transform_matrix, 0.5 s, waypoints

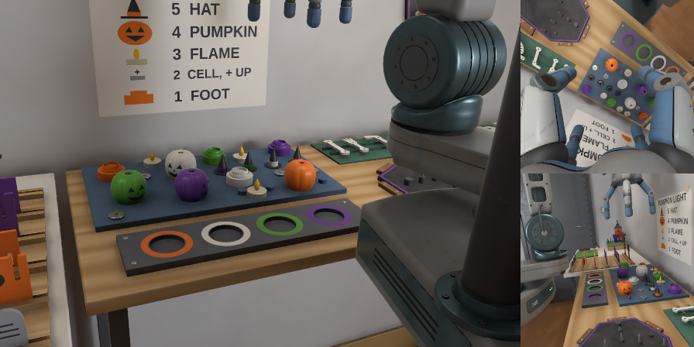R 476 187 317, 0 0 -100, 3 100 0, 140, tips 0 -79 158, 80 0 158, 0 80 158, -80 0 158. Camera -353 440 377, 90 -21 -38, -21 -98 4
matrix: -0.999 0.034 -0.002 0.476 0.034 0.999 0.000 0.187 0.002 0.000 -1.000 0.317; gripper: 0.140; thumb: 0.000 -0.079 0.158; index: 0.080 0.000 0.158; middle: 0.000 0.080 0.158; ring: -0.080 0.000 0.158

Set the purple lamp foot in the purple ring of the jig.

matrix: -0.983 0.183 0.003 0.515 0.183 0.983 0.003 0.182 -0.002 0.004 -1.000 0.274; gripper: 0.100; thumb: 0.000 -0.057 0.158; index: 0.059 0.000 0.158; middle: 0.000 0.059 0.158; ring: -0.059 0.000 0.158
